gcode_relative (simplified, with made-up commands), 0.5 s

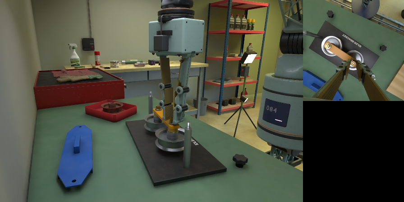R 826 126 127, 0 0 -100, -26 97 0, 26. Camera 1119 573 314, -43 -86 -28, -89 45 0

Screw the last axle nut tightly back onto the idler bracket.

G91 G1 X0.0 Y0.0 Z0.0 A0.1 B0.0 C44.2 S26.0
